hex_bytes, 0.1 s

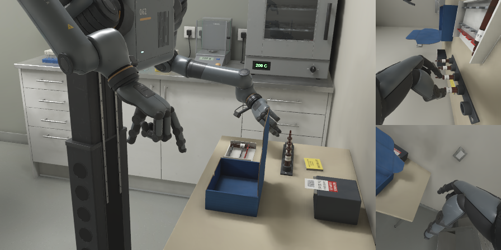R -64 333 787, 0 100 0, 90 0 -44, 71, tips 17 -13 122, 29 105 124, 6 44 75, -13 40 67. L 334 527 1380, 73 60 -34, 24 25 94, 16, tips 17 -23 124, 26 -69 125, 6 -43 74, -13 -41 66. Base. Camera 613, 0 35 94, 100 -1 0

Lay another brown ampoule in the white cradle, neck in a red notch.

800800800800800800442800800800800800800800800800800800800801806807800800800D34800800800800800800800800800800800800800800800
